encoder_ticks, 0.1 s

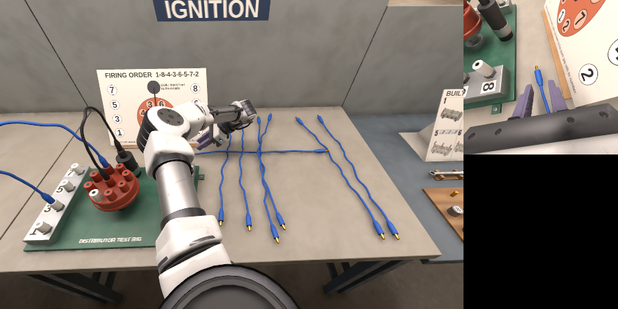R joints -26 97 119 72 -72 -101 43, 845 105 60, -2 76 -65, 100 2 0, 28. Torso joints 661. Base. Head -2 47. Camera 250 -2 633, 68 -2 -73, -3 -100 0
1757,3149,3401,2870,1232,896,2537,28,661,0,0,2048,2029,2583

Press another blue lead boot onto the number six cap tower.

1746,3134,3412,2855,1243,898,2532,28,661,0,0,2048,2029,2583
